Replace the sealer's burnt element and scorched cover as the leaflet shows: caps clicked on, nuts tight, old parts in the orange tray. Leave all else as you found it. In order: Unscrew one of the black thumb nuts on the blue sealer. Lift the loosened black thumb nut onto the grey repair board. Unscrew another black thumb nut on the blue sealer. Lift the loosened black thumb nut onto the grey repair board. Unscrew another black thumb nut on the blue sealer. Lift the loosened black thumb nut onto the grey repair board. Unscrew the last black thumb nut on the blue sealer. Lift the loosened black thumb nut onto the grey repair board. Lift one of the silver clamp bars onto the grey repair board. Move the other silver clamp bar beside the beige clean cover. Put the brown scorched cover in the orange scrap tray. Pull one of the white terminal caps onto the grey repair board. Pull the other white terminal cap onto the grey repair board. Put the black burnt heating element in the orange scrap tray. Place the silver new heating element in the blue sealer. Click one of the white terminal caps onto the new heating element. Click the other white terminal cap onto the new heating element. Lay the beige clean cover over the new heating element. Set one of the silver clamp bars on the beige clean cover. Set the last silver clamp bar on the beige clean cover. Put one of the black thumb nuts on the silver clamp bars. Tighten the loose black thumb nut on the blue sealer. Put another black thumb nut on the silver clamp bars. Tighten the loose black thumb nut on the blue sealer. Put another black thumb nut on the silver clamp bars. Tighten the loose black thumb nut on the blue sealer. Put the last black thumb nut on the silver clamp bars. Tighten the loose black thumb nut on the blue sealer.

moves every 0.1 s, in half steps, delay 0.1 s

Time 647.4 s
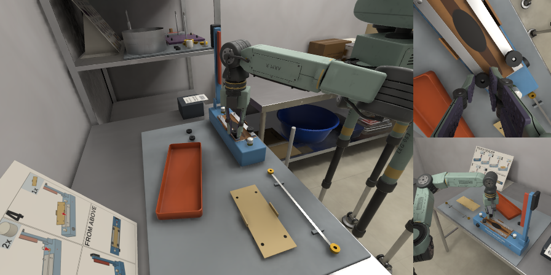C533 R517593403500600500597500475023e587542347

R501498502500392500500e500500500
R501498502500392500500e500500500
R501498502500394500500e498502501
R501498502500390500500e500500500
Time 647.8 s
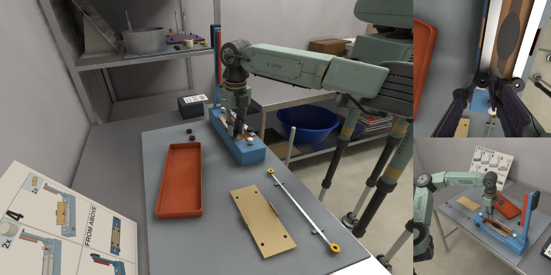C533 R517593403500600500585500552022e588541348

R499498502500392500500e501494502
R499498502500390500500e500500500
R499498502500390500500e500498500
R499498502500392500500e498504499
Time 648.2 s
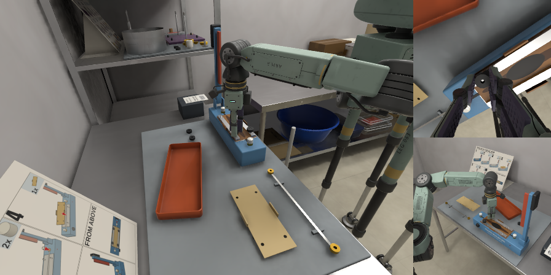C533 R517593403501600500511500599022e588541348

R499496502501390502500e501496502
R498496501501392502500e498504501
R498494501500392500500e498500501
R498494501500390500500e496502501
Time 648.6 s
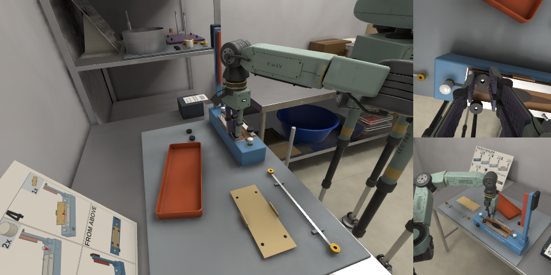C533 R517593403501600500444500583022e588541348

R498494501498388501500e503488503
R498492501498390501500e499496502
R498492501498392501500e501492504
R498498501500392500500e508480506
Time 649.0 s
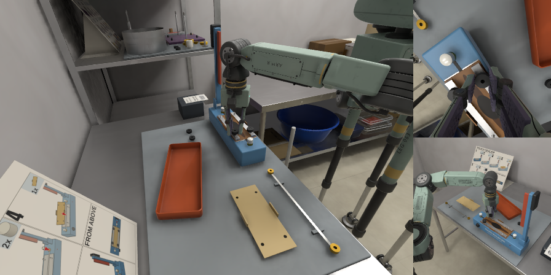C533 R517592403500600500401500517022e588540348

R500498500500398500500e503490503
R499498498500436500500e497508497
R499500498500478500500
hold
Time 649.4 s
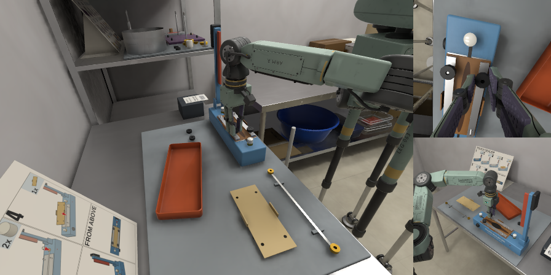C533 R517591403500600500412500452022e588539348

R500500500
hold
R498492499500506500500
R495484497500516500500
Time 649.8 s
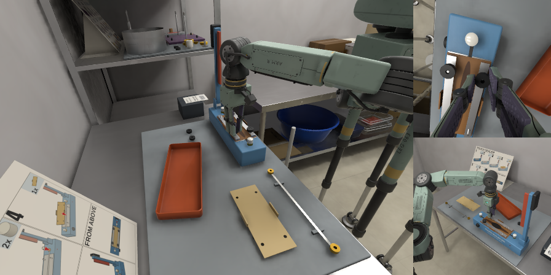C533 R517591403500600500413500451022e588539348

R484482494500540500500
R475490493500566500500
R464496490500588500500
R456500486500600500500
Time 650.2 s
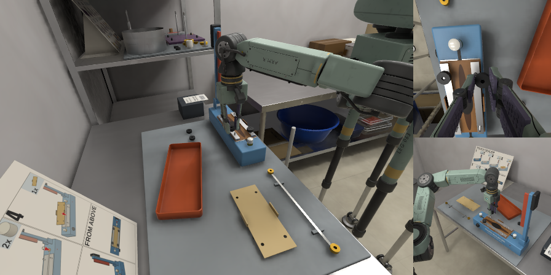C533 R513588402501600500401501485022e586541349

R457506488501604502500
R459512489501608502500
R468520491499610502500e481514508
R475526493499608502500e487514504
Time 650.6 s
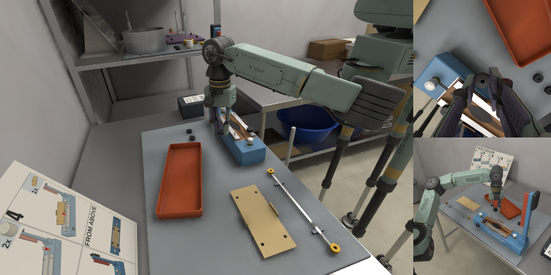C533 R504590399501600501419500559022e578549350

R483532492499606502500e487526500
R486538496500608500500e495518497
R491544496500608500500e498512499
R493542498500606500500
